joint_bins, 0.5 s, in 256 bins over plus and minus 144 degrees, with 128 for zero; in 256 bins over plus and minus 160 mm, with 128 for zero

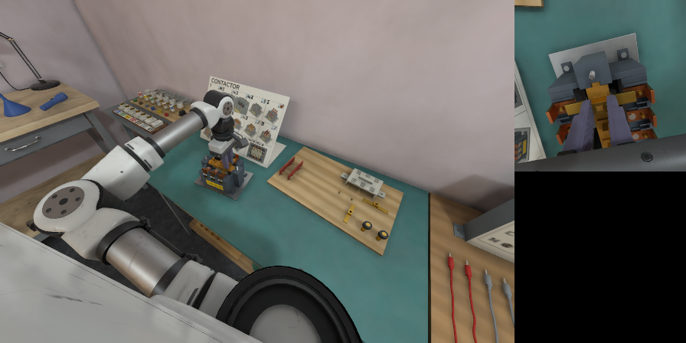R joints -88 97 82 105 82 97 78, 638 282 108, 0 1 -100, -100 10 0, 17. Torso joints 610. Base. Head 20 47. Camera 245 27 552, 64 23 -73, 34 -94 0

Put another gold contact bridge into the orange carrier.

128 128 127 128 127 128 128 66 128 128 128 128 128 128
